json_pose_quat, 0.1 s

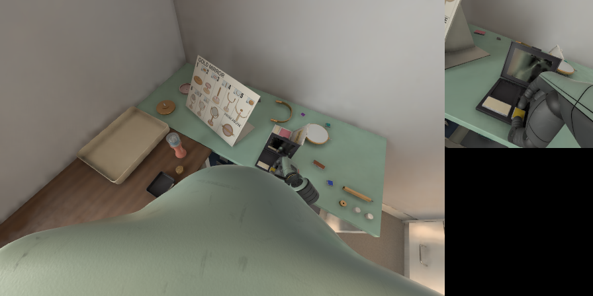R 388 -200 8, 12 30 -95, 92 -39 -1, 9, tips 22 35 129, 24 74 131, 8 53 80, -13 50 71. Base. Camera 94 10 719, 47 7 -88, 15 -99 0
{"arm": {"position": [0.388, -0.200, 0.008], "rotation": [0.092, -0.823, -0.544, -0.134], "gripper": 0.009, "thumb": [0.022, 0.035, 0.129], "index": [0.024, 0.074, 0.131], "middle": [0.008, 0.053, 0.080], "ring": [-0.013, 0.050, 0.071]}, "base": [0.000, 0.000, 0.000]}

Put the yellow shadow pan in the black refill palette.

{"arm": {"position": [0.388, -0.200, 0.009], "middle": [0.008, 0.053, 0.079], "ring": [-0.013, 0.050, 0.070]}}
